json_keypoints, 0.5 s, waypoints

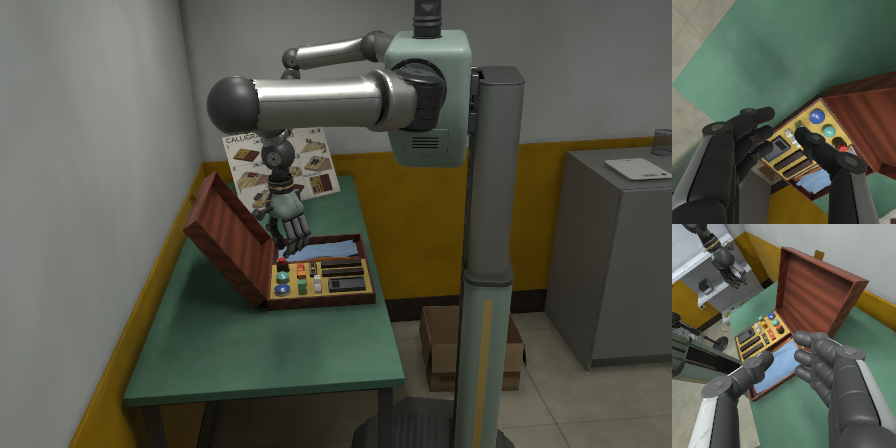R 523 -352 354, 0 83 -55, 94 -19 -30, 23, tips 0 -21 145, 23 20 147, 0 19 146, -23 19 147. L 375 162 232, -1 0 -100, 85 -52 -1, 24, tips 0 21 145, 23 -19 147, 0 -20 146, -23 -19 147. Base. Camera 27 1339 858, 17 -89 -42, -98 -17 -4
{"right": {"points": [523.0, -452.4, 420.8, 502.4, -348.3, 360.9, 542.6, -356.6, 348.1], "thumb": [0.0, -21.3, 144.7], "index": [23.0, 19.5, 147.0], "middle": [0.0, 19.5, 146.5], "ring": [-23.0, 19.5, 146.9]}, "left": {"points": [376.4, 161.3, 352.1, 393.5, 150.2, 231.8, 356.2, 173.0, 232.4], "thumb": [0.0, 21.3, 144.8], "index": [23.0, -19.3, 146.7], "middle": [0.0, -20.0, 146.1], "ring": [-23.0, -19.3, 146.8]}, "base": [0.0, 0.0, 0.000]}

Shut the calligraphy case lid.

{"right": {"points": [522.4, -453.0, 420.9, 501.9, -348.9, 361.0, 542.3, -357.2, 348.2], "thumb": [0.0, -20.9, 144.6], "index": [23.0, 19.6, 146.9], "middle": [0.0, 20.6, 146.1], "ring": [-23.0, 19.5, 146.8]}, "left": {"points": [375.5, 162.1, 352.2, 393.1, 150.4, 232.1, 356.3, 173.5, 232.3], "index": [23.0, -19.4, 146.7], "middle": [0.0, -19.9, 146.1], "ring": [-23.0, -19.4, 146.7]}, "base": [-14.6, 3.8, 0.236]}
